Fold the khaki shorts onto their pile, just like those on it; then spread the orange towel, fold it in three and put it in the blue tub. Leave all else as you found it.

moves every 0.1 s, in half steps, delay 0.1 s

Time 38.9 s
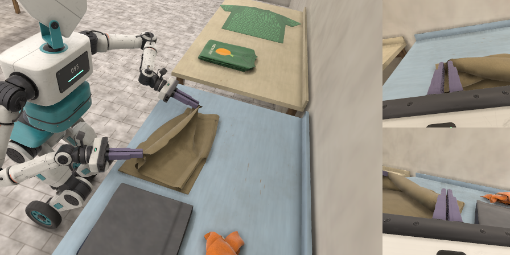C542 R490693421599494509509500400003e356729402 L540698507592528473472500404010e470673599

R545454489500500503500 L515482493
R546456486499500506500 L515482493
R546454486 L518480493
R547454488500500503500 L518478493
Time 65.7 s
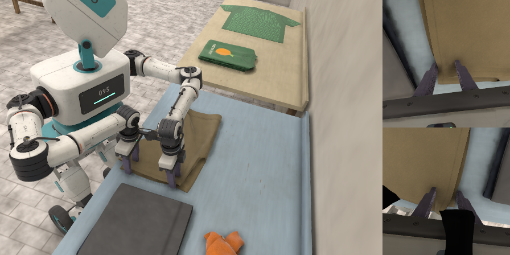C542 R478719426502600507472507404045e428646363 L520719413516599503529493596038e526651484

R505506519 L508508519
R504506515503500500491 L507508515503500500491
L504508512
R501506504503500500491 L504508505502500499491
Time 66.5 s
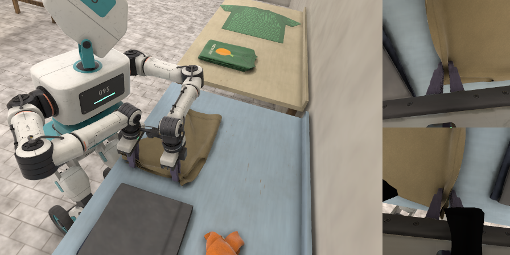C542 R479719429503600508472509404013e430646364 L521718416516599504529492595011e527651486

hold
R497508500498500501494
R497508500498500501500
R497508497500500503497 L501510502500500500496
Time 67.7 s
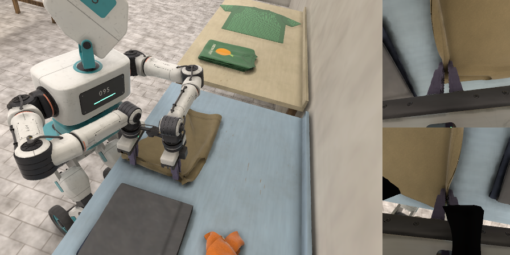C542 R479712430504599511472512405006e429645364 L522712417516598507529489595010e527648485

R505440519e502466512 L505442519e496464511
R506444523 L508446522e504472520
R508448529497500503500 L510448531497498500500
R510450535494500502500 L510450535496498501500
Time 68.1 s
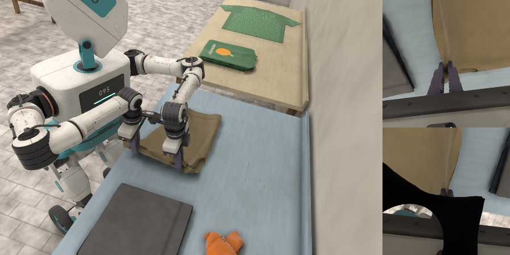C542 R480700436503599511472511405006e431638368 L523700423517598506528489595010e527641490

R513454541494500502500 L513452541494500502500
R512458544494500502500 L514456543494500502500
R512462544494500502500 L512462544494500502500
R512466547494500502500 L514468546497500503500
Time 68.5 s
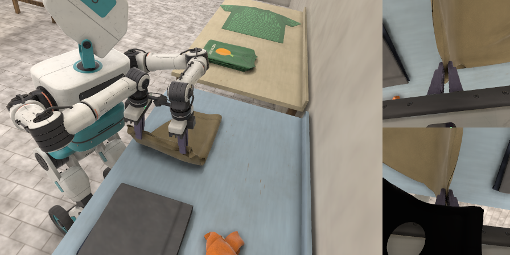C542 R483691445502600506472506404006e439630378 L526691432515599501528495596010e531638502

R513472548496500501500 L516472549497500503500
R515474550496500501500 L516472551496500501500e509490559
R516474554496500501500 L517474553496500501500e508490563
R515478557496500501500 L516480554497500503500
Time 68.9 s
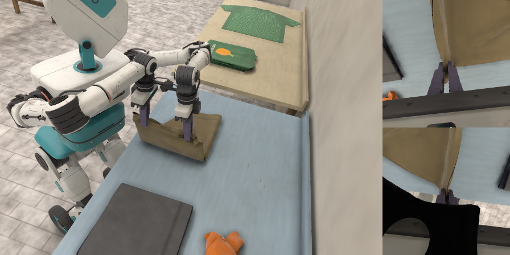C542 R486686455501600502472502404006e446625390 L529686442514599498529498596010e534637515

R514486546496500501500 L514486546497500503500
R511492532 L511492532
R505496516e504490520 L505496516500500500500
R501498504500500500500
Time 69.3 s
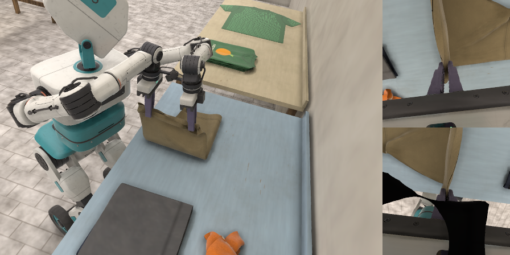C542 R489683463500600500471500404006e449623399 L531684450513599496529500596010e535637523

L500500500
hold
hold
L500500500
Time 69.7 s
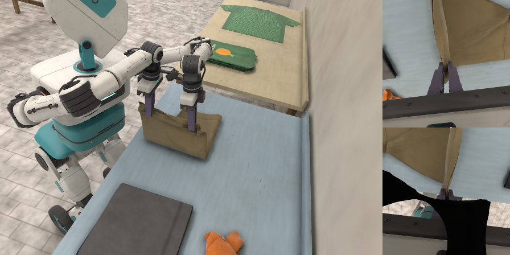C542 R488683463500600500471500404006e449623399 L531684450513599496529500596010e535637523

R498500501 L498500501
R497500503
hold
hold
L500500500
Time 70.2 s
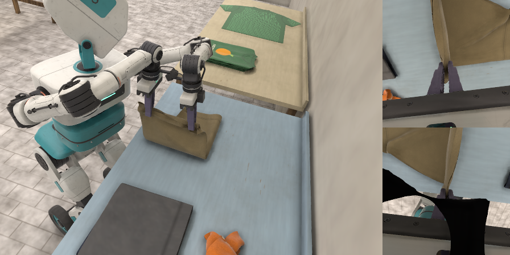C542 R488684463500600500472500404006e449622399 L531684450513599496529500596010e535637524

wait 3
R499500498 L499500498 B499500502
L499500496 B499500505
R497500497500502500500 L499500496 B500500507
R499500496 L499500493500502500500 B500500508
R499500493500502500500 L498500488500504500500 B500500510
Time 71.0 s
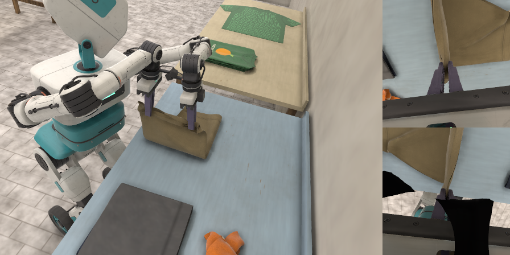C542 R488684464500600500472500404006e450622399 L531684451513599496527500596010e534637525

R497500493500504500500 L494500487 B500500512
R495500491500504500500 L495500484499504498500 B500500514
R496500488500504500500 L495500481500506500500 B500500516
R496500485500506500500 L494500479500506500500 B500500517
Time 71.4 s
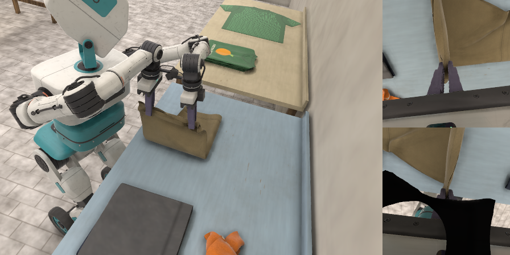C542 R488684465501600500474500403006e452622398 L532684453513599497527500596010e532637526

R495500484498506501500 L493500475500506500500 B500500519
R495498484498506501500 L493500472500506500500 B500500520
R493498482500508500500 L492500471499506498500 B500500521
R494500479500508500500 L492500468499508498500 B500500522
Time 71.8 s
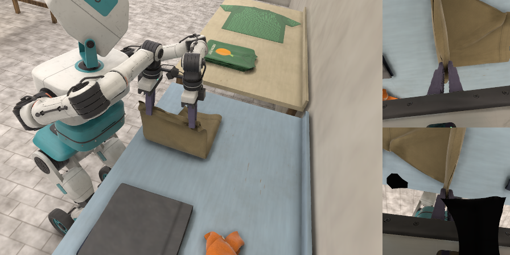C542 R489684465500600500474500403006e456622398 L532684454514599497525500597010e529637528

R494500479500508500500 L491498466500508500500 B500500523
R494500479501508502500 L491500466500508500500e495492471 B500500523
R492500478501510502500 L490500465499510498500e495492471 B500500523
R492500478500510500500 L490500462497510500500e496496470 B500500523
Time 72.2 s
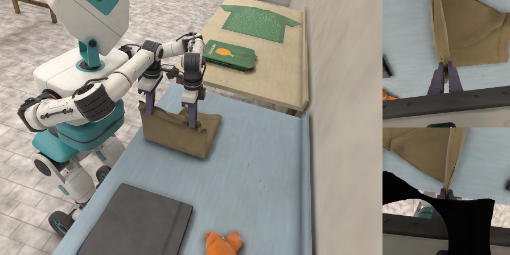C542 R489684465500600500475500403006e460622396 L532684454514599497525500597010e525636529

R492500478500508500500 L490500462498510501500 B500500523
R494500477498508501500 L491500464500508500500 B500500523
R493500475498510501500 L490500462499508498500 B500500523
R492498478500510500500 L488500463499510498500 B500500522
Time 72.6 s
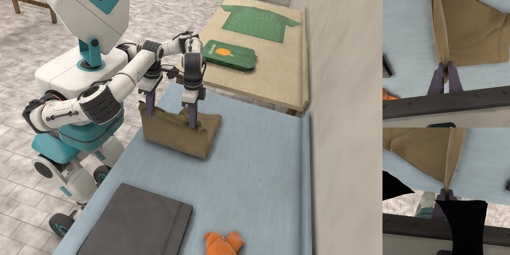C542 R489684465500600500475500403006e464622395 L532684454514599496525500597010e521636529

R492498478500508500500 L490500465500510500500 B500500521
R492500478500508500500 L490500465500508500500 B500500520
R494500479498508501500 L491500466500508500500 B500500519
R495500481498508501500 L492500468500508500500 B500500518
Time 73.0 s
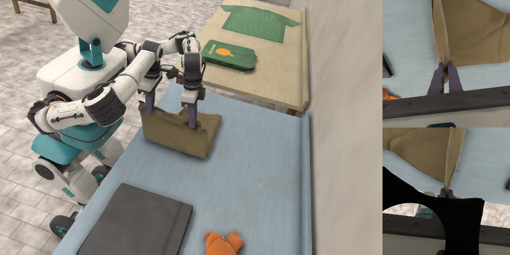C542 R488684465500600500474500403006e467622393 L532684454514599496526500597010e518636528

R495500481500508500500 L492500471500508500500 B500500517
R493500482500506500500 L492500471499508498500 B500500515
R495498484500506500500e487494484 L493500472499506498500e492492478 B500500512
R496498485500506500500 L494500477500506500500 B500500510
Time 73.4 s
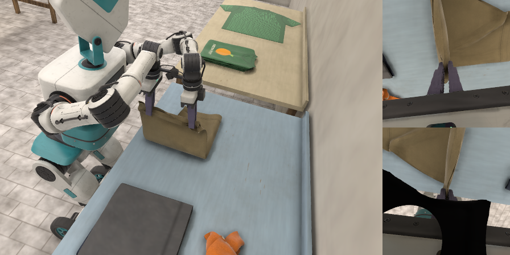C542 R488684465500600500474500404006e469622392 L532684453514599496526500596010e514635527

R494500487500506500500 L494498479 B500500509
R497500490 L496500483500504500500 B500500507
R498500491500504500500 L497500487 B500500505
R497500493 L497500490500502500500
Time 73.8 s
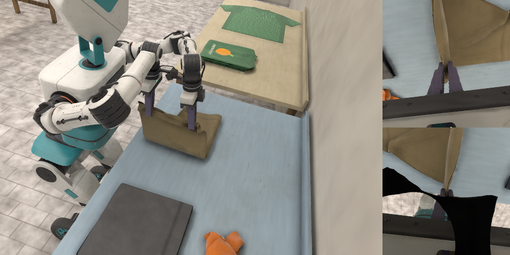C542 R488684463501600500472500404006e470622391 L531684451513599496527500596010e513635526

R498500494 L497500490500502500500
R499500496498502501500 L497500493500502500500
R499500498 L499500496
hold
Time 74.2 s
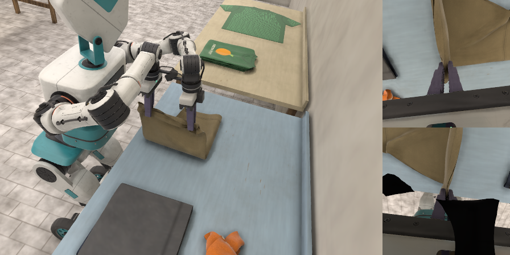C542 R488684463500600500471500404006e470622390 L531684450513599496529500596010e512635524

hold
R500500500
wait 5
Re512516498
Re522530498
Re521530501 L501500502
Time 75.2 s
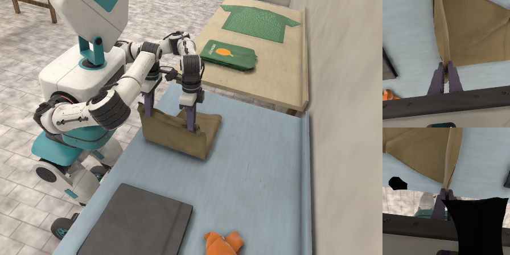C542 R488684463500600500471500404006e472625390 L531684450513599496528500596010e512635524

R502502509 L503502510498500501500
R506502521498500501500e508494522 L505502519496500501500
R511506532498500504500e510490535 L510506531494500502500
R511508540498500504500 L514510540494500502500
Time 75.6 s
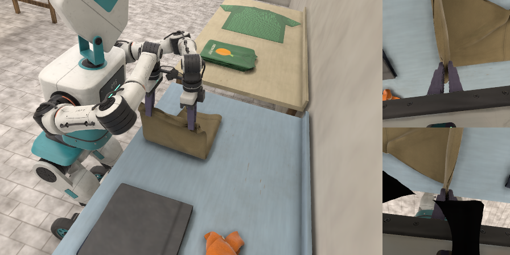C542 R489684466499600499471499404006e475626394 L532684453513599494528502596010e514636530

R513512541498500504500 L516512541491500502500
R511514540 L513512541491500502500
R511514540497500503500 L511514540493500503500
R512516537498500504500 L513516538493500503500
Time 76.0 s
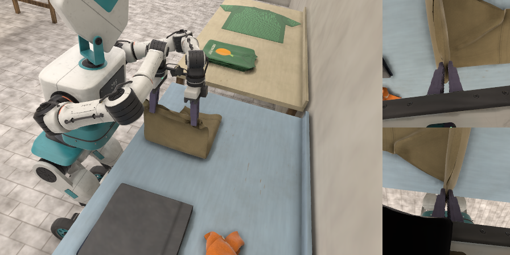C542 R492687474497600497471497404006e479627404 L535687462511599488528509595010e516640543

R512520537498498504500 L513520538491500502500
R512522537498500504500 L512522537491500502500
R509526536497500503500 L510524535493500503500e497520551
R509528534497500503500 L511528532491500505500e495520551
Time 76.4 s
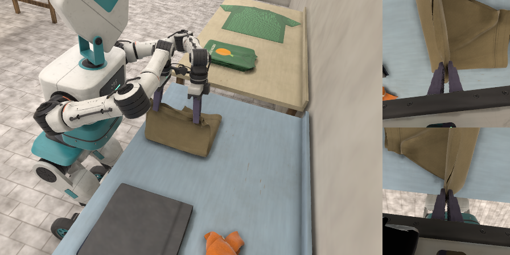C542 R495692484493600495472493404006e483629414 L538692471509598481528516595010e516646555

R509530534498500504500 L509532534491500502500
R509532534498500504500 L509532534491500502500
R510532531498500504500 L510530531490500503500
R508532529498500504500 L510532528488500504500
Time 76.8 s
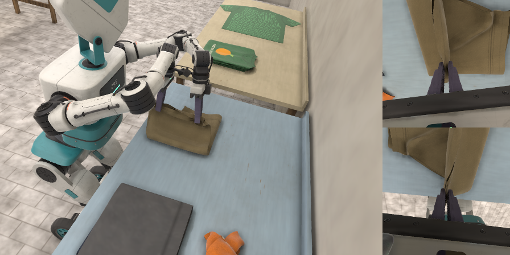C542 R496698490490599493472490405006e485634423 L539698477507596475528523593010e515652566

R508532529497500503500 L510532528488500504500
R507532528495500504500 L507532528488500504500
R505528522497502505500 L508526522490500503500
R504520515 L505520516493500501500
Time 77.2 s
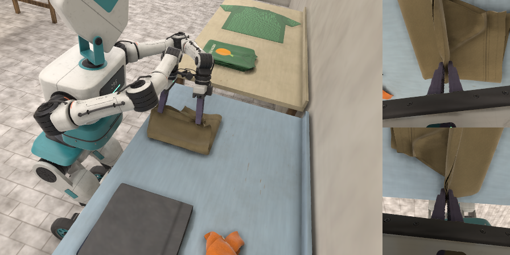C542 R498705496487599490472487405006e486638431 L541705483504594466527532591010e511659575

R502510506
L501502502
hold
hold
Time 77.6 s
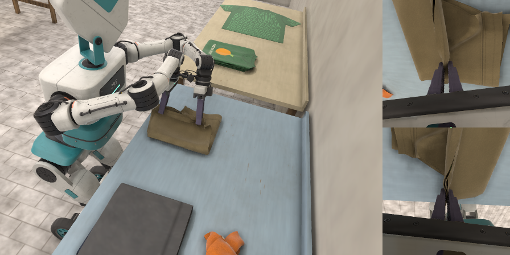C542 R499707497486599490472486405006e487639432 L542707485504593464527534590010e511660577

hold
hold
L502500499
hold
R501500502 L502500499
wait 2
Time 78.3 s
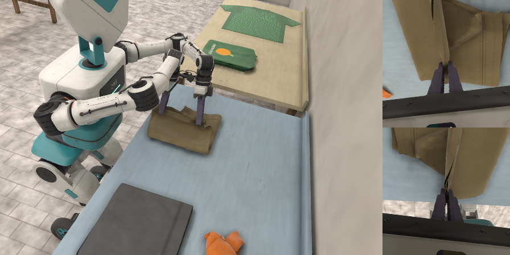C542 R499707498486599490471486405006e487639432 L542707485504593464527534590010e511660577

hold
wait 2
R502502509503500500500 L503504510496500501500
R504506517507500499500 L505508519493500503500
R505510522509500498500e501500502 L508510522490500503500
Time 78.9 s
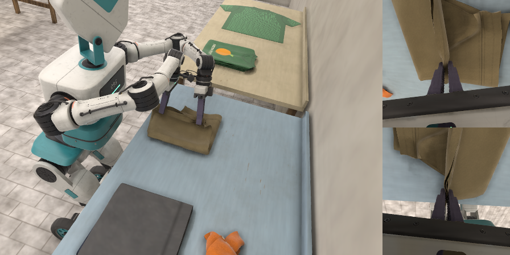C542 R499708499487599492472489405006e487640432 L542708487503592461527537589010e509661579

R505508519509500498500 L507508518491500502500
R503504513 L503504510
hold
hold
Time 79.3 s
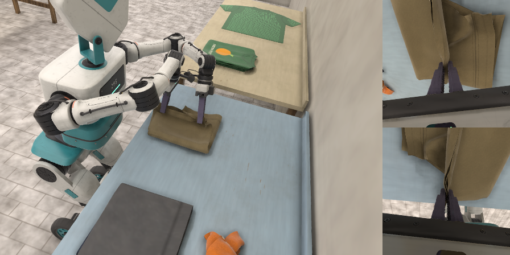C542 R500709502488599496472493404006e487640433 L543709489502591458526540588010e507663583

hold
hold
R501500507504500499540 L502500509500500500540
R504500515507500497540 L504500515500500500540
R505500519509500498540 L505500519500500500540
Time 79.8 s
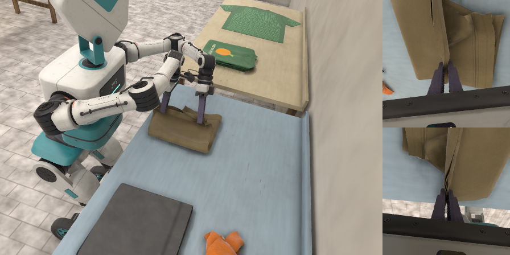C542 R501709504489599499471496404006e487640432 L544709491502591458526540588010e507663584

R505500522509500498540 L506500521500500500540
R506496521509500498540 L506496521503500500540
R507490518510500497500 L505490519509498498540
R504472512510500497500 L506470513516498495540
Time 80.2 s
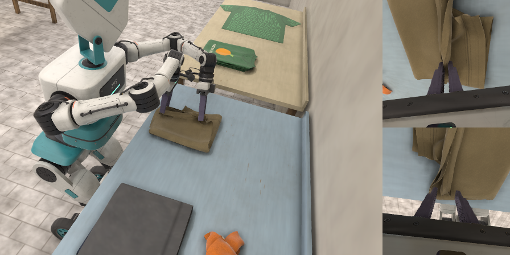C542 R502709508490599505472502404046e487640432 L545709495502591459526539588011e506662585

R503452507507500497500 L502452509523500494540
R500440500 L500440500527500491522e522446454
R498440494 L499440496525500493500
R499462496 L497460497516500495500
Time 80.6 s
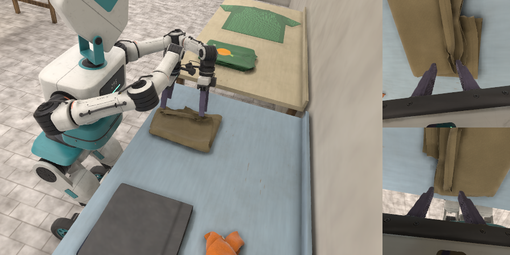C542 R502698509492599509472507404063e486636430 L545698496508597475528522594052e510652576

L499488498
R498500501
hold
hold
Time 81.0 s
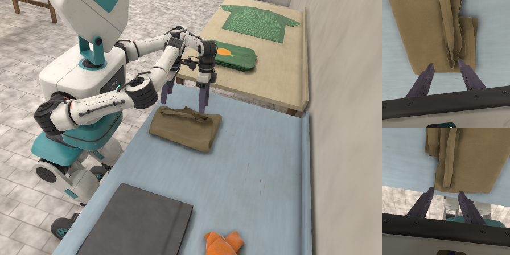C542 R502695508492599509472507404063e485635431 L545695495509598480528517595064e511651575

hold
hold
hold
hold
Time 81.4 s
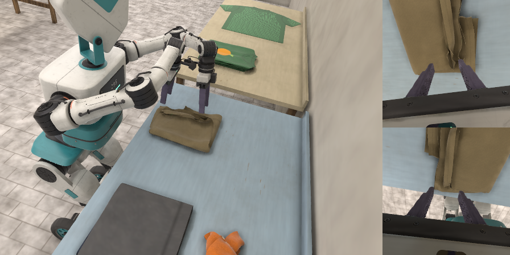C542 R502695508492599509472507404063e485635431 L545695495509597480528517595064e511651575

hold
hold
R501506492500500500491 L497506493503500500491
R503512482 L493512485507500499500
R506520472500500497500 L490520478510500497500
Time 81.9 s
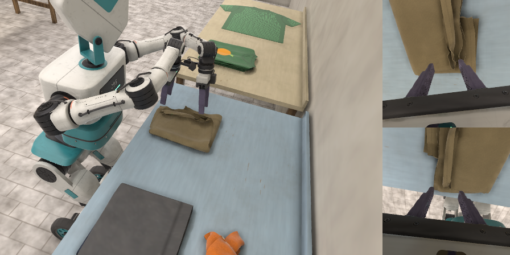C542 R502696506492599509472507404063e486635429 L544697493509598483528514595062e512651573

R506526469 L489526473513500494500
R504530473500500497491 L488530476515500496491
R502530477499500498500 L491530482515500496500
R503532485499500498491 L494530489512500496491
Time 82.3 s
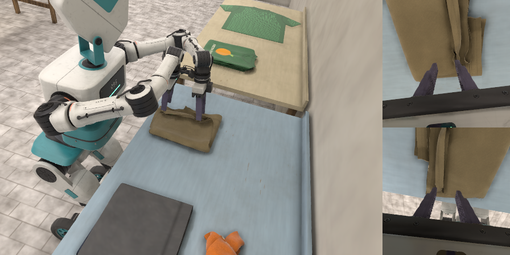C542 R503703500494599509472507404040e487638422 L542703488513599494528502596037e515650565

R501534492499500498500 L498532494510500497500
R500536497499500498491e503508497 L499534496509500498491
R499538498e503508497 L500534497506500498500
R500540500500500500491 L499536498506500498491
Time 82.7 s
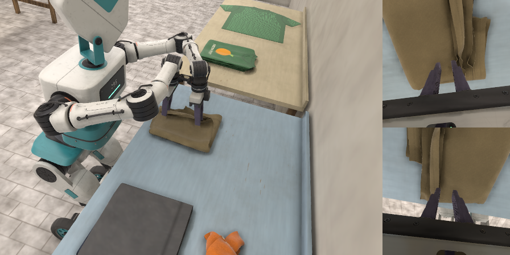C542 R503710499495600509472507404031e488640421 L542710488514599499528497596028e516652561

R502542499 L500536500
R500534500500500500491 L500528500504502499492
R498524501 L500520503
R500512500502500499494 L500510500502500499496
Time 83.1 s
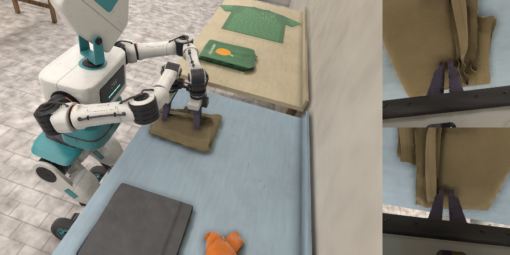C542 R503718499495600508472507404013e489644421 L541716488515599503529493596011e517654559

hold
R500502500
hold
R501502502500500500540 L501502502500500500540
R506500513500500500540 L504500515500500500540e496496514
